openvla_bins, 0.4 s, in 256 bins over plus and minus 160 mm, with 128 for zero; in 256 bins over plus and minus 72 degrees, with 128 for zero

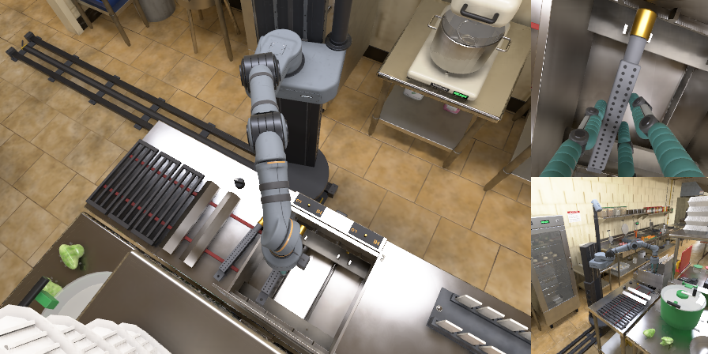R 55 252 1044, 8 43 90, 88 -46 15, 38. Base. Camera 2072, -8 -44 -89

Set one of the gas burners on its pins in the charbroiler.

130 139 150 128 128 128 59 128 128 128
